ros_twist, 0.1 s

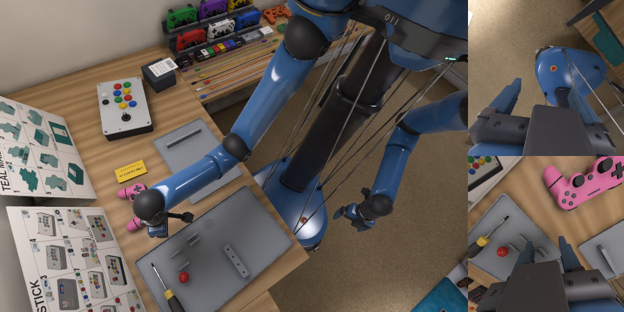R 565 -378 891, -1 -1 -100, -82 -57 1, 49. L 180 216 722, 0 0 -100, 0 -100 0, 94. Base. Camera 664 -151 1734, -45 -15 -88, -46 89 8

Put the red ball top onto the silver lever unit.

right_twist: {linear: {x: 0.154, y: 0.206, z: -0.003}, angular: {x: -0.01, y: 0.00, z: -0.42}}
right_gripper: {position: 0.049}
left_twist: {linear: {x: 0.000, y: 0.000, z: 0.000}, angular: {x: 0.00, y: 0.00, z: 0.00}}
left_gripper: {position: 0.094}
cmd_vel: {linear: {x: 0.000, y: 0.000}, angular: {z: 0.00}}
